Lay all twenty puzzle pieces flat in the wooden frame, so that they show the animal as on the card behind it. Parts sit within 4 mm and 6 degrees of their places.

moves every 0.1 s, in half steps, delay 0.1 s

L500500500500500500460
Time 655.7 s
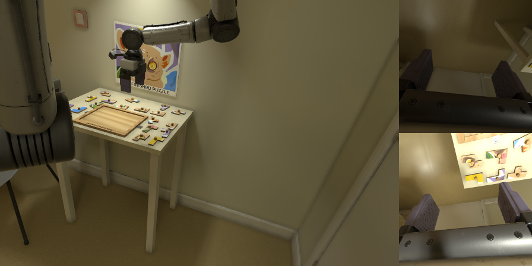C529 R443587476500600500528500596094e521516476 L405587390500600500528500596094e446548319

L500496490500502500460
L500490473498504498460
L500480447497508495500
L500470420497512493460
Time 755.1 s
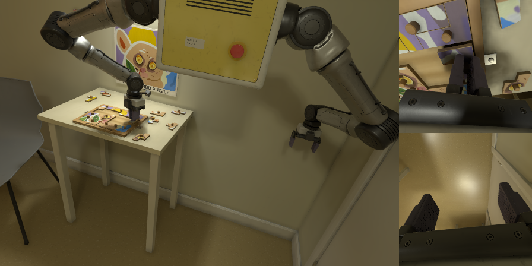C529 R639637484500600500598500479094e645567406 L437638509500600500577500437010e377544480

L500510500e503502507
L500512500
L500512500
L502510500
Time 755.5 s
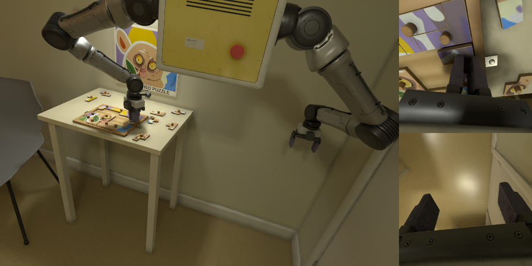C529 R639637484500600500598500479094e645567406 L437640509500600500577500437010e378545481

L504508501
L504502501
L502500500
hold
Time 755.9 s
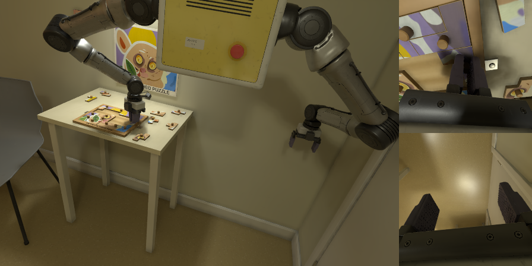C529 R639637484500600500598500479094e645567406 L437642509500600500578500437010e378546481

hold
L502500500500500500510
L502500500500500500507
hold
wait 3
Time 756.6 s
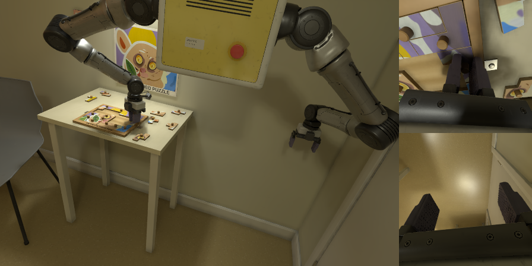C529 R639637484500600500598500479094e645567406 L438642509500600500578500437017e378546482

L498496500
L498482500
L502468500500500500505
L512462511
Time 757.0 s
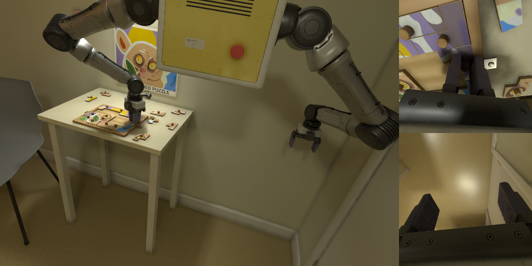C529 R639637484500600500598500479094e645567406 L438639509500600500578500437017e377544481

L525464524500498500500
L546478541500496500500
L563490556500496500500
L572496562500494500500
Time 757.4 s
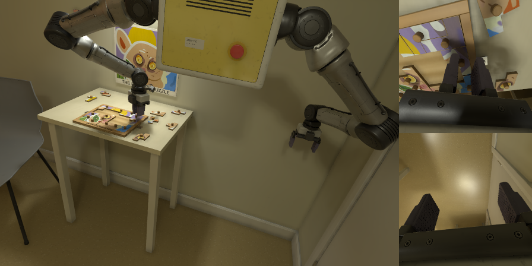C529 R639637484500600500598500479094e645567406 L445633515500600500579500438022e381548486

L572498564500494500500
L570500563500494500500
L568500563
L570500561502496500500
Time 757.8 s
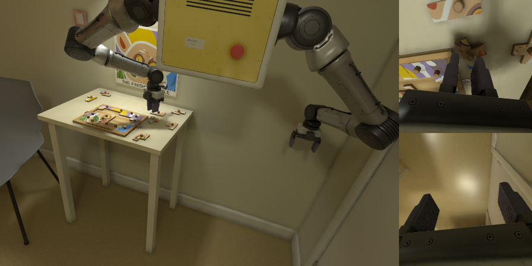C529 R639637484500600500598500479094e645567406 L460633529500600500581500442022e394559496

L570500561502494500500
L570500563500494500500e569526549
L570500563500494500500
L570504563500494500500
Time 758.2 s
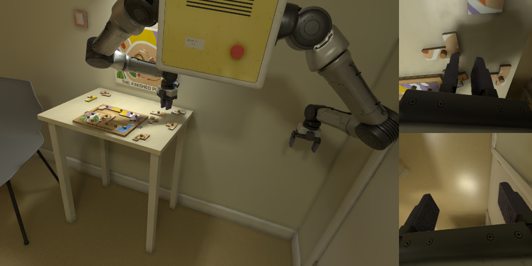C529 R639637484500600500598500479094e645567406 L475633543500600500584500445022e409566506

L567510558500496500500
L548516542502496500500
L527520525
L510514510
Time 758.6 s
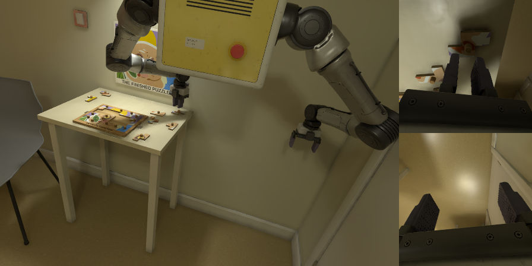C529 R639636484500600500598500479094e645567406 L488635554500600500585500448022e422570512

hold
L500500500
hold
hold
hold
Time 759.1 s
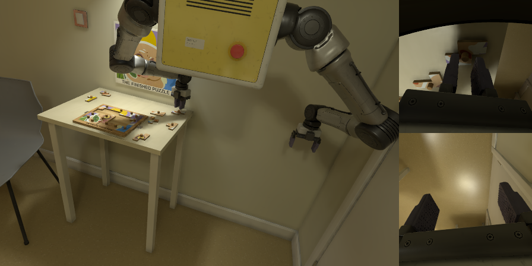C529 R639637484500600500598500479094e645567406 L489637555500600500585501448022e422570512

L498516502
L498532502
L500532498
L500524498500500500478
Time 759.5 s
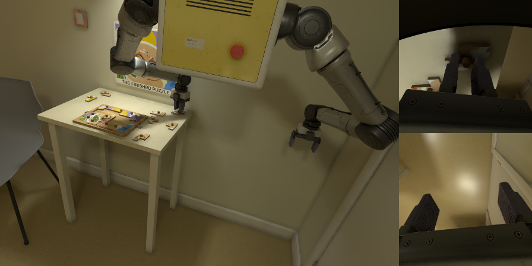C529 R639637484500600500598500479094e645567406 L488642555500600500585501448022e424571511

L500512500
hold
hold
hold
